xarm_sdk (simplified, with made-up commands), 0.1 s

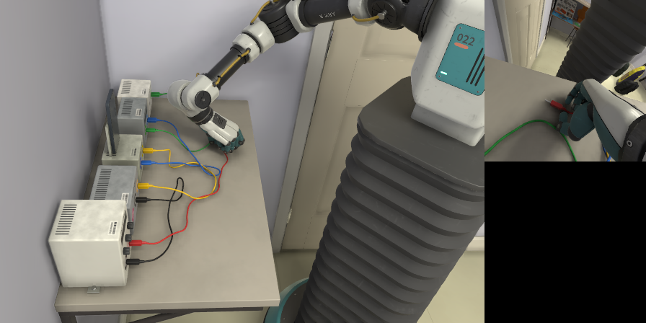R 124 -504 0, -19 -11 -98, -50 87 0, 9, tips 18 30 106, 18 64 108, 6 43 74, -10 40 66, -22 39 60. Base. Camera 867 131 786, -60 -46 -65, -66 74 9
arm.set_servo_cartesian([124.3, -504.2, 0.0, 179.9, -12.3, -149.9])
arm.set_gripper_position(76)
arm.move_thumb(17.8, 30.1, 106.3)
arm.move_index(17.6, 64.2, 107.6)
arm.move_middle(6.2, 43.1, 73.8)
arm.move_ring(-10.1, 40.2, 65.7)
arm.move_little(-21.5, 39.3, 59.6)
base.move(0.0, 0.0, 0.0)

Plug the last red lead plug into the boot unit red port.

arm.set_servo_cartesian([123.1, -504.6, -6.1, 180.0, -12.1, -149.9])
arm.move_thumb(17.8, 29.7, 107.1)
arm.move_index(17.3, 63.8, 107.5)
arm.move_middle(6.1, 43.2, 74.1)
arm.move_ring(-10.1, 40.2, 66.3)
arm.move_little(-21.3, 39.3, 59.7)
